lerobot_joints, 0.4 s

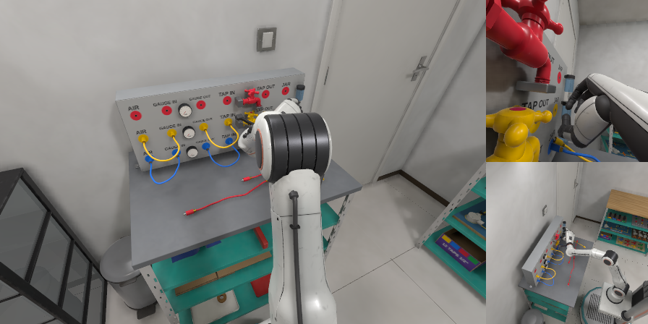R joints 17 28 99 -139 68 146, 750 -402 139, 61 -60 -52, -7 -69 72, 2, tips 24 49 155, 26 84 157, 9 60 102, -14 58 89, -31 56 80. Torso joints 357. Base. Head -23 38. Camera 21 121 586, 72 -31 -62, -40 -92 0
{"j1.pos": 17.2, "j2.pos": 28.3, "j3.pos": 99.3, "j4.pos": -139.5, "j5.pos": 67.9, "j6.pos": 146.2, "grip.pos": 1, "thumb_x.pos": 23.6, "thumb_y.pos": 49.0, "thumb_z.pos": 154.7, "index_x.pos": 25.6, "index_y.pos": 84.4, "index_z.pos": 157.1, "middle_x.pos": 9.4, "middle_y.pos": 59.9, "middle_z.pos": 101.8, "ring_x.pos": -14.2, "ring_y.pos": 58.3, "ring_z.pos": 89.3, "little_x.pos": -30.7, "little_y.pos": 56.5, "little_z.pos": 79.6, "t1.pos": 357.5, "forward.pos": 0.0, "left.pos": 0.0, "turn_left.pos": 0.0, "pan.pos": -23.5, "tilt.pos": 38.5}

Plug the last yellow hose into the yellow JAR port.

{"j1.pos": 17.6, "j2.pos": 28.0, "j3.pos": 100.2, "j4.pos": -140.9, "j5.pos": 67.9, "j6.pos": 148.4, "grip.pos": 2, "thumb_x.pos": 23.7, "thumb_y.pos": 49.1, "thumb_z.pos": 155.0, "index_x.pos": 24.8, "index_y.pos": 84.1, "index_z.pos": 156.9, "middle_x.pos": 8.4, "middle_y.pos": 61.1, "middle_z.pos": 105.0, "ring_x.pos": -14.1, "ring_y.pos": 57.1, "ring_z.pos": 93.2, "little_x.pos": -30.4, "little_y.pos": 56.1, "little_z.pos": 84.2, "t1.pos": 357.5, "forward.pos": 0.2, "left.pos": 0.0, "turn_left.pos": 0.0, "pan.pos": -23.4, "tilt.pos": 38.5}
